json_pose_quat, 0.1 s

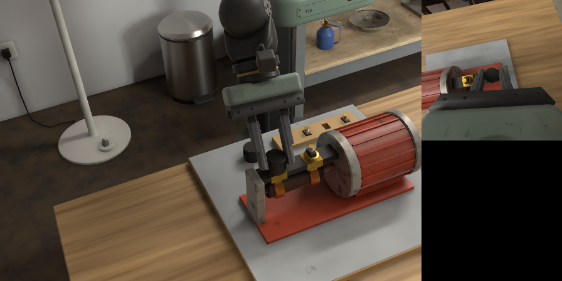R 722 -407 138, 59 -7 -81, -12 -99 0, 31. Camera 1266 -675 706, -72 22 -65, 36 93 -8
{"arm": {"position": [0.722, -0.407, 0.138], "rotation": [0.020, 0.949, -0.055, 0.310], "gripper": 0.031}}

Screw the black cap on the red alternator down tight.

{"arm": {"position": [0.722, -0.407, 0.136], "rotation": [0.078, 0.918, -0.249, 0.297], "gripper": 0.025}}
